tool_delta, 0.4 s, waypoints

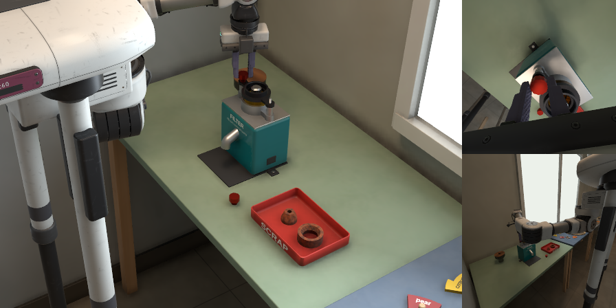R 45 990 1627, 0 100 0, 99 0 13, 25. Base. Camera 1212, 1 61 79, 100 -2 0

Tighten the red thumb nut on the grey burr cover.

R500500500500500553475 B500500500
